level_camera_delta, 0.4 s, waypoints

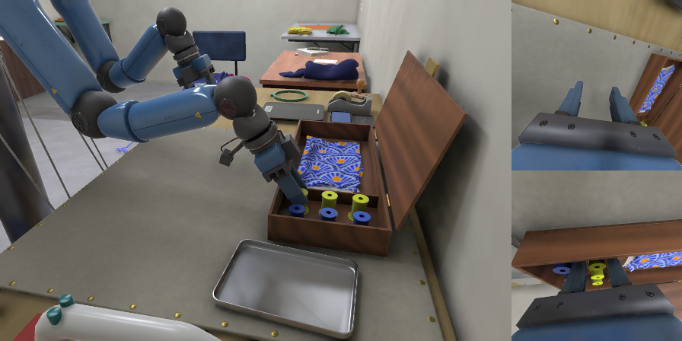R 82 366 573, 53 85 -4, 8 0 100, 39. L -130 298 930, 38 92 -8, 90 -39 -20, 50. Base. Camera 411, 0 48 88, 100 1 0

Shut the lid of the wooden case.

R515438507491492499500 L500500500 B500500500
